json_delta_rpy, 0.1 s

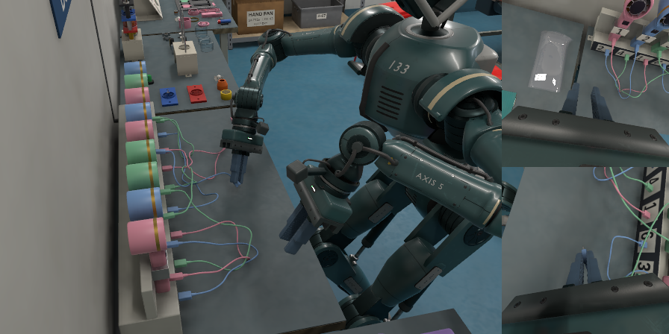R 449 -74 48, 28 52 -81, 77 37 51, 8. L 436 351 220, 52 0 -86, 0 -100 0, 23. Base. Camera 627 926 791, -17 -80 -57, -98 22 -1

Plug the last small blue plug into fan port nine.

{"right": {"position": {"x": 1.7, "y": 0.6, "z": -0.1}, "rotation": {"roll": 2.0, "pitch": -2.3, "yaw": -5.9}, "grip": 0.00}}
